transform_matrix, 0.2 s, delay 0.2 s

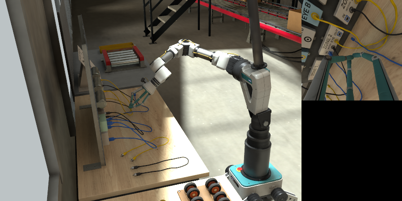R 769 -235 97, 78 1 -62, -62 -1 -78, 1, tips 0 1 194, 8 4 198, -8 -6 198. Base. Camera 1005 1561 986, -18 -88 -43, -97 23 -7
matrix: 0.012 -0.624 0.781 0.769 -1.000 -0.008 0.009 -0.235 0.001 -0.781 -0.625 0.097; gripper: 0.001; thumb: 0.000 0.001 0.194; index: 0.008 0.004 0.198; middle: -0.008 -0.006 0.198
base: 0.000 0.000 0.000

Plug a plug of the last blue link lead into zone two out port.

matrix: 0.076 -0.661 0.747 0.701 -0.997 -0.049 0.059 -0.251 -0.002 -0.749 -0.662 0.063; gripper: 0.023; thumb: 0.000 -0.017 0.199; index: 0.015 0.009 0.199; middle: -0.015 0.009 0.200
